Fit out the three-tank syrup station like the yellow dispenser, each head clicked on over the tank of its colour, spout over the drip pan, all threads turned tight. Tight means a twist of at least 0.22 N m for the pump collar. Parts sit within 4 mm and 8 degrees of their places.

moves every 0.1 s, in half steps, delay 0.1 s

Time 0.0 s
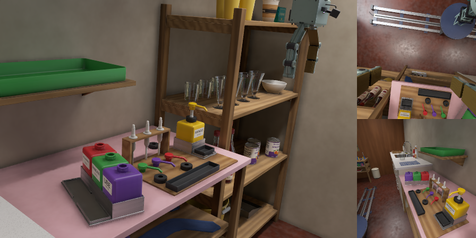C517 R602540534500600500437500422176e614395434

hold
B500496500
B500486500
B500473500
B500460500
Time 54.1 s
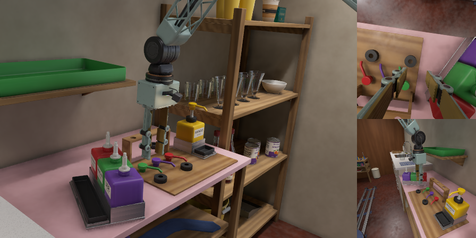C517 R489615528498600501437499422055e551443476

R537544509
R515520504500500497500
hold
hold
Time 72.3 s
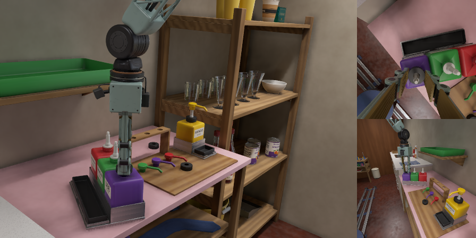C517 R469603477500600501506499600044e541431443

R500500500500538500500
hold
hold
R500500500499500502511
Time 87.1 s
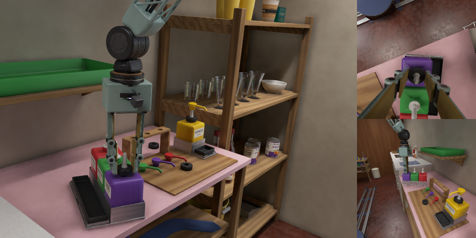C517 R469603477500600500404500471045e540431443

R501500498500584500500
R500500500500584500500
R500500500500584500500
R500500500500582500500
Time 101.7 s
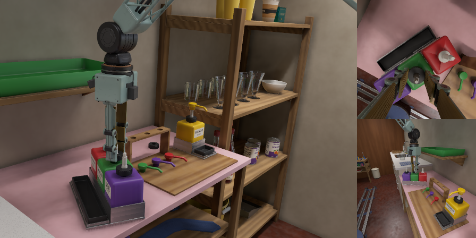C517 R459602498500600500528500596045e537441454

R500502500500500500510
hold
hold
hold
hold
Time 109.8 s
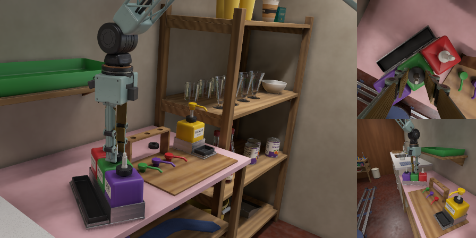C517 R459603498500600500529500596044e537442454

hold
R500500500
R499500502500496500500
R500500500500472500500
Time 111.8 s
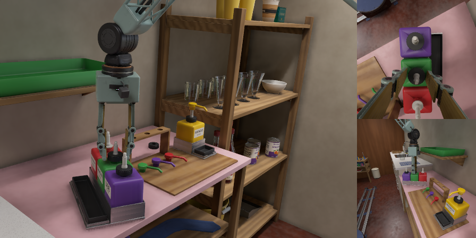C517 R459603498500600500406500466055e537441454

R500500500500418500500
R500500500500418500500
R500500500501420498500
R500500500501420498500
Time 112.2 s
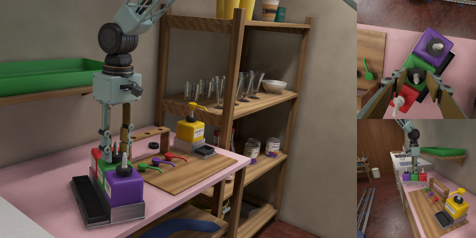C517 R459603498500600500449500414055e537441454

R500500500500418500500
R500500500500418500500
R500500500500420500500
R500500500500420500500
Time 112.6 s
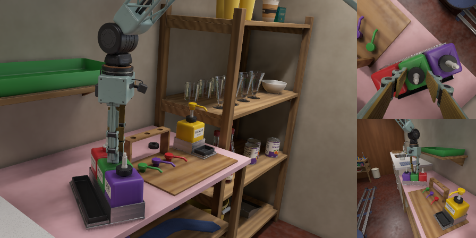C517 R459603498500600500501500400055e537441454

R500500500500418500500
R500500500500418500500
R500500500500420500500
R500500500500418500500
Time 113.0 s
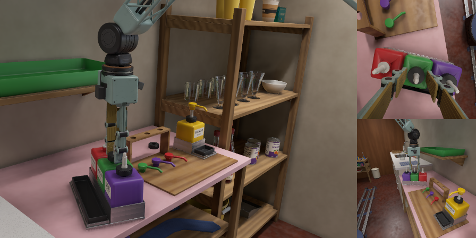C517 R459603498500600500558500418055e537441454

R500500500500426500500
R500500500500456500500
hold
hold
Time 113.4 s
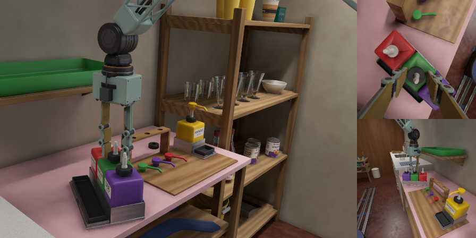C517 R459603498500600500590500456055e537441454

hold
R500500500500500500460
R500500500500500500460
R499500502500500500460
hold
R500500500
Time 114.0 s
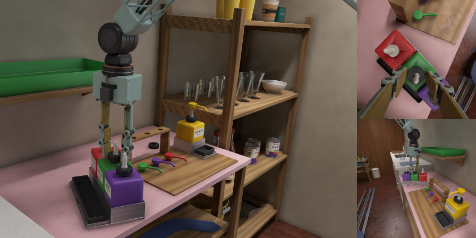C517 R459603498500600500590500457055e538441454

hold
R500500500500500500460
R501500498500500500490
R501500498500508500490
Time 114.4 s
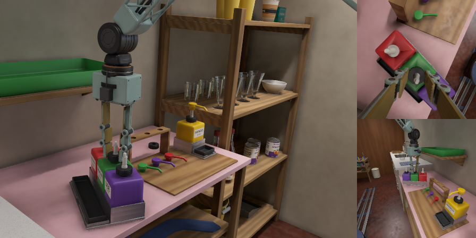C517 R459603498500600500590500457044e537441454

R501500498500538500490
R501500498500568500500
R501500498500580500500
R501500498500582500500
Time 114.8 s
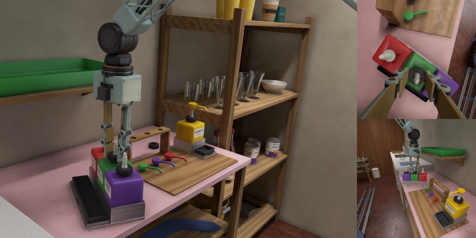C517 R459603498500600500576500435044e537441454

R501500498500582500500
R501500498500582500500
R501500498500584500500
R501500498500584500500
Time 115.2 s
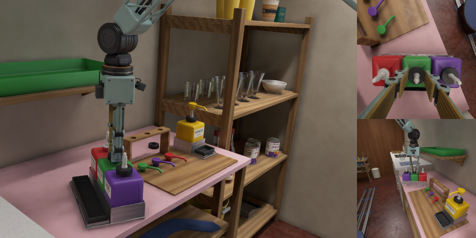C517 R459603498500600500525500403044e537441454

R501500498500582500500
R501500498500582500500
R501500498500584500500
R501500498500582500500
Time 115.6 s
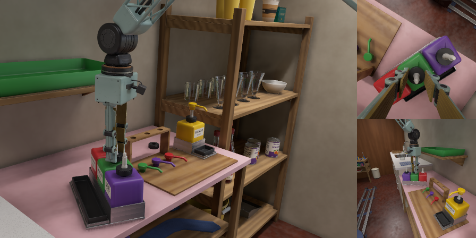C517 R459603498500600500464500407044e537442454

R501500498500582500500
R501500498500582500500
R501500498500582500500
R501500498500584500500
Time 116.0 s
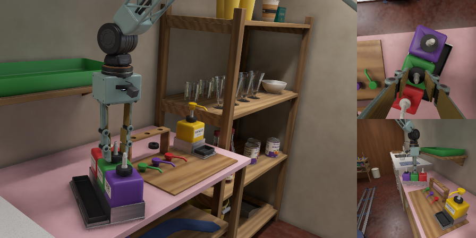C517 R459603498500600500417500444044e537442454

R501500498500584500500
R501500498500582500500
R501500498500582500500
R501500498500582500500
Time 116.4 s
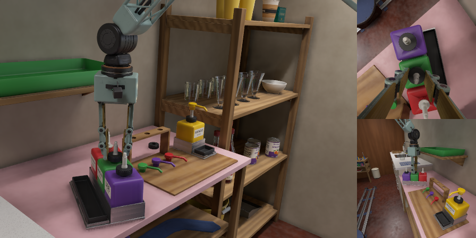C517 R459603498500600500400500502044e537442454

R501500498500582500500
R501500498500584500500
R501500498500584500500
R501500498500582500500
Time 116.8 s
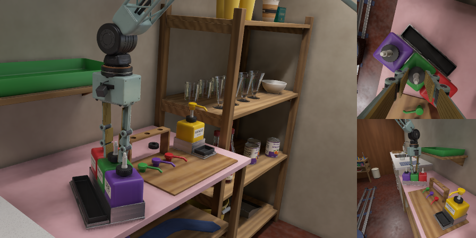C517 R459603498500600500419500559044e537442454

R501500498500582500500
R501500498500582500500
R501500498500582500500
R501500498500584500500
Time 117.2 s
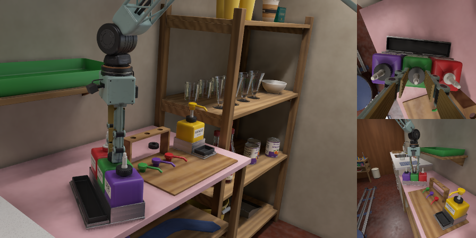C517 R459603498500600500468500595044e537442454

R501500498502584501500
R501500498502566501500
R501500498500534500500
hold
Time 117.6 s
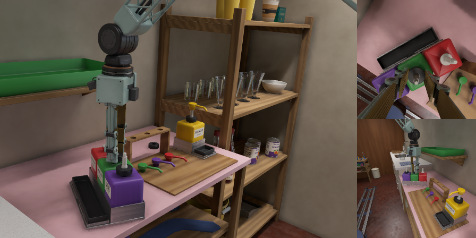C517 R459603498499600500527500596044e537442454

hold
R501500498500500500511
hold
hold
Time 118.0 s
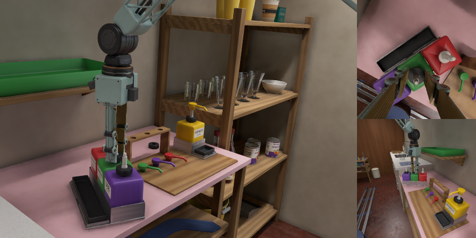C517 R459603498500600500528500596044e537442454

hold
R500500500500496500500
R500500500500470500500
R500500500500438500500
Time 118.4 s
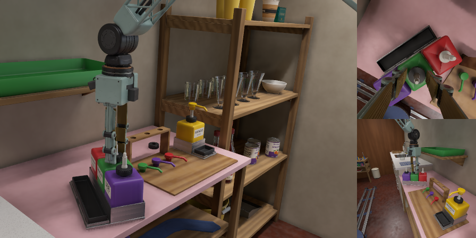C517 R459603498500600500527500596055e537442454

R499500502500422500500
R499500502501420498500
R500500500501418498500
R501500498500418500500
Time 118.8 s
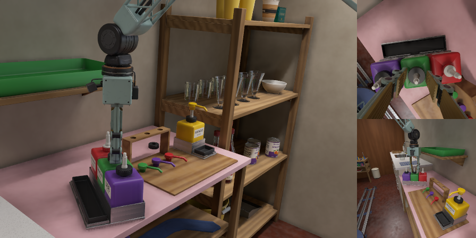C517 R459603498500600500475500597055e537442454

R500500500500420500500
R500500500500420500500
R500500500500420500500
R500500500500420500500
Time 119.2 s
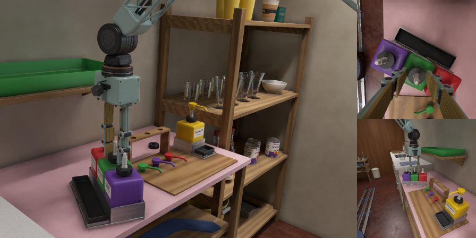C517 R459603498500600500419500559055e537442454

R500500500498418499500
R500500500498418499500
R500500500500420500500
R500500500500420500500
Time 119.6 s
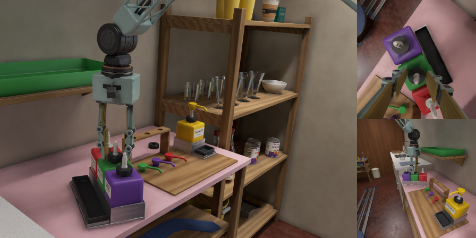C517 R459603498500600500400500502055e537442454

R500500500500418500500
R500500500500418500500
R500500500500420500500
R500500500500420500500
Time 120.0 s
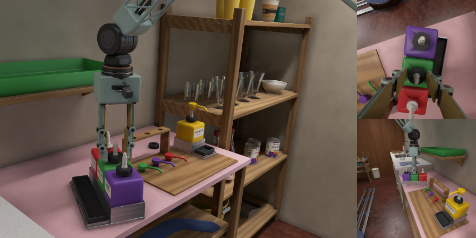C517 R459603498500600500417500444055e537442454

R500502500500418500500
R500500500500418500500
R500500500500420500500
R500500500500420500500
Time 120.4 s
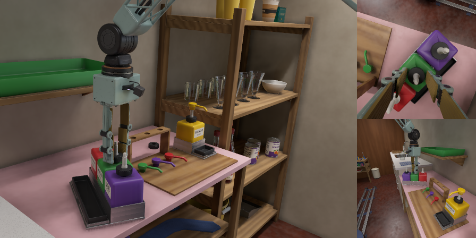C517 R459603498500600500457500410055e537442454

R500500500500420500500
R500500500500418500500
R500500500500418500500
R500500500500420500500
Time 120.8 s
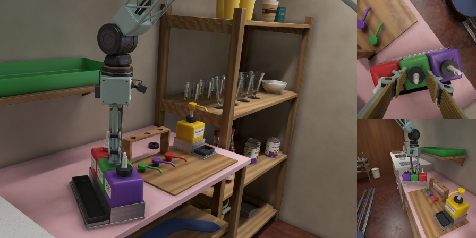C517 R459603498500600500516500401055e537442454

R500500500500420500500
R500500500500420500500
R500500500500418500500
R500500500500428500500
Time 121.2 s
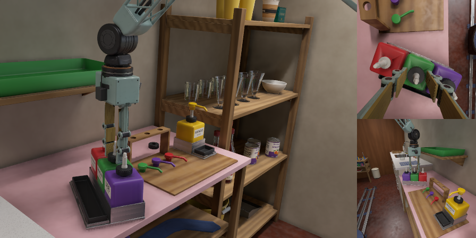C517 R459603498500600500575500434055e537442454

R500500500500460500500
hold
hold
R500500500500502500460
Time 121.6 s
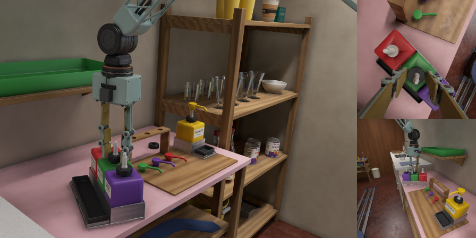C517 R459603498500600500590500456055e537442454

R500500500500500500460
R500500500500500500460
R500500500500500500460
R501500498500500500490
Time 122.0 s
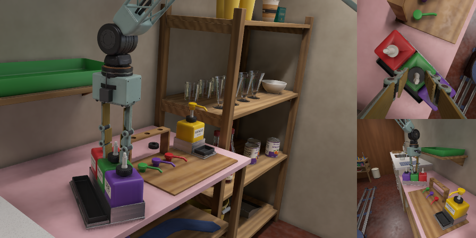C517 R459603498500600500589500455045e537442454

R501500498500500500490
R501500498500502500490
R503500500500526500500
R503500500500558500500
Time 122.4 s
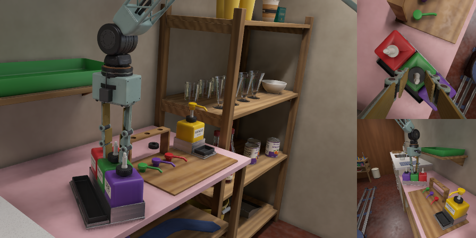C517 R459603498500600500588500453045e537442454

R501500498500578500500
R501500498500584500500
R501500498500584500500
R503500500500584500500
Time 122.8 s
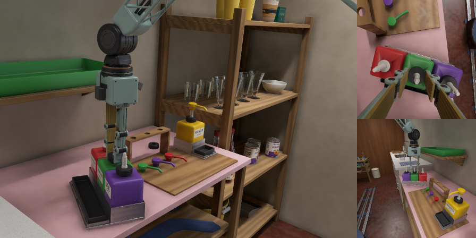C517 R459603498500600500549500413045e537442454

R503500500500584500500
R503500500500584500500
R501500498500584500500
R501500498500586500500
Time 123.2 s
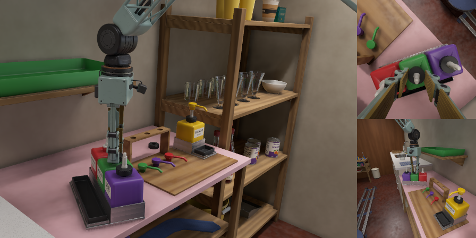C517 R459603498500600500482500402045e537442454

R501500498500584500500
R501500498500584500500
R501500498500586500500
R501500498500584500500
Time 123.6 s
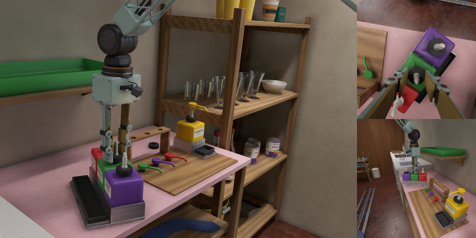C517 R459604498500600500433500426045e537442455

R501500498500584500500
R501500498500584500500
R501500498500584500500
R501500498500584500500
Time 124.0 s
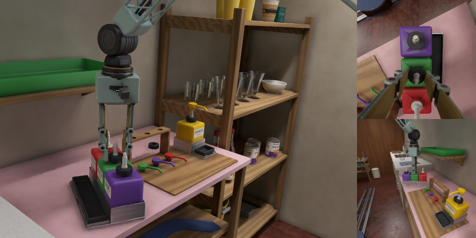C517 R459604498500600500402500479045e537442455

R501500498500586500500
R501500498500584500500
R501500498500584500500
R501500498500584500500
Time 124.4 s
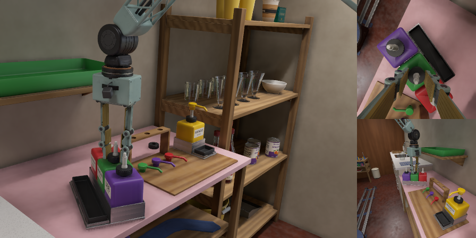C517 R459604498500600500412500547045e537442454

R501500498500586500500
R501500498500584500500
R501500498498584499500
R501500498500584500500
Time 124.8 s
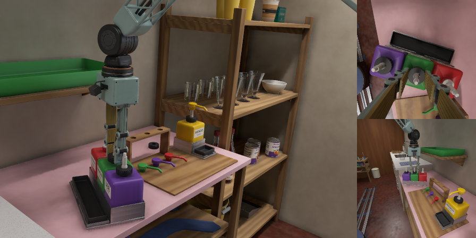C517 R459604498500600500449500586045e537442454

R501500498500584500500
R501500498500574500500
R501500498500544500500
hold
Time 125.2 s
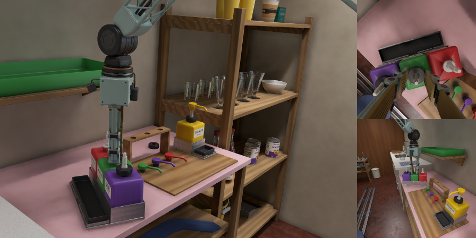C517 R459604498500600501501499600045e537442454

hold
R498500499498520499500
R498500499498534499500
R500500500500526500500
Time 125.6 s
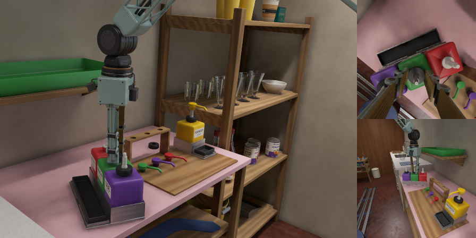C517 R459604498500600500513500599044e537442454

hold
hold
R501500498500506500517
hold
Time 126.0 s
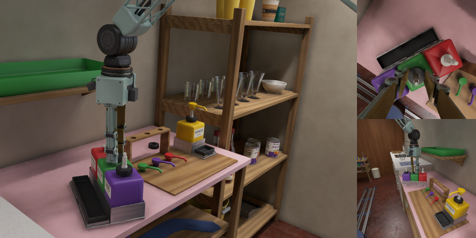C517 R459604498500600500518500598043e537442454

hold
hold
R500496500
R500470500
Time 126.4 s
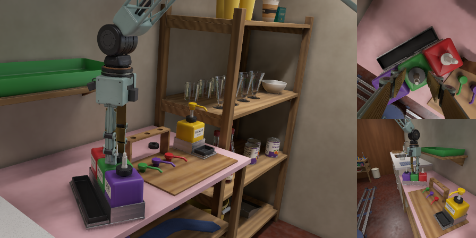C517 R459604498500600500520500598061e537442454

R502440501
R504416508
R504416521
R511438550500500500500
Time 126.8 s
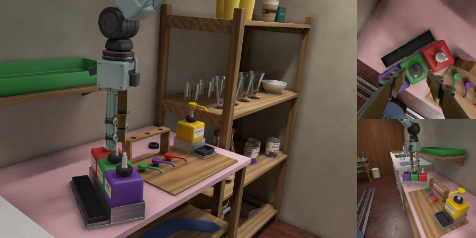C517 R459590499499600501521500598061e541436453

R517466578499498502500
R521488599499498502500
R523496606500498503500
R525496607502498504500
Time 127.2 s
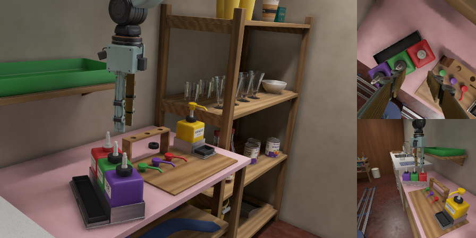C517 R463583518498600500520501598061e548436462

R525494607502498504500
R523494606502500504500
R523498606502500504500
R523498606505498504500
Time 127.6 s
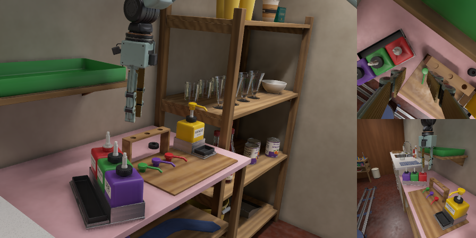C517 R468582538496600499519501598061e551439472

R523496606505498504500
R524498604
R525500607503500505500
R523502606503498505500
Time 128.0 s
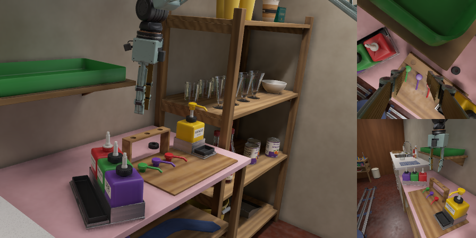C517 R474581564493600500518501598061e556449487

R523498606503498505500
R523502606
R523502606505500504500
R523502606503498505500
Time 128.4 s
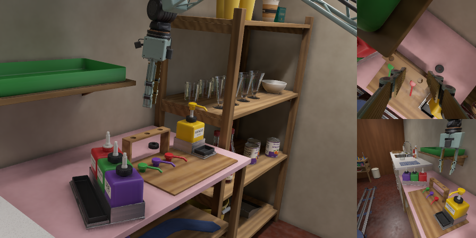C517 R479581586491600500516501599061e560462500

R523504606503498505500
R523514603503500505500
R518526589503500505500
R513554564
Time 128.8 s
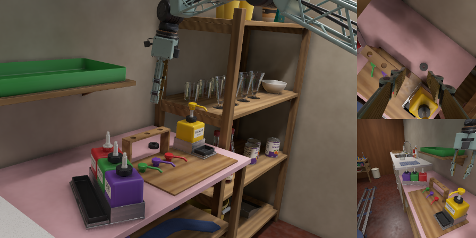C517 R484582605489599500515502599061e562475510

R504584537
R499604514504500501500
R499608504
R498608499
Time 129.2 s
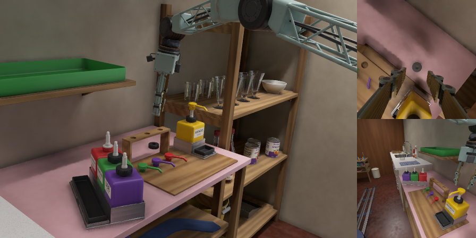C517 R485603612488599501515501599061e562494518

R498608499
R498598499
R500578500
R500544500
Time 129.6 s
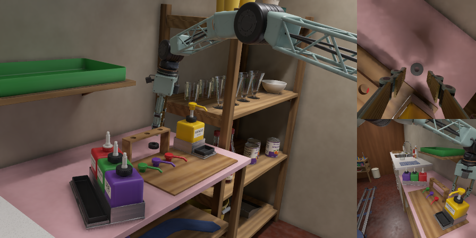C517 R485622612488599501515501599061e561502519

hold
hold
hold
hold
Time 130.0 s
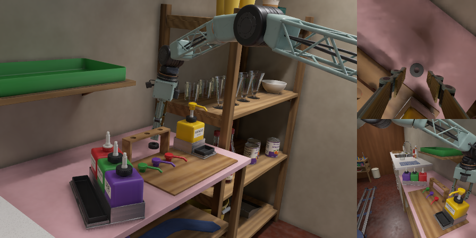C517 R485625612487599502515500599061e561504520

hold
R498520499500500500493
R497538500
R496544502
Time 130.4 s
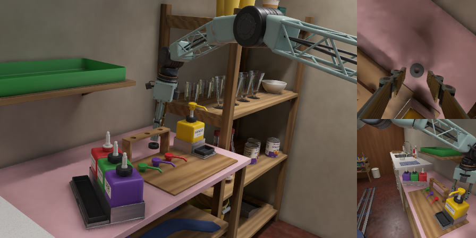C517 R485628612487599502515500599059e561505520

R496532502
R497528500
R497528500
R497516500
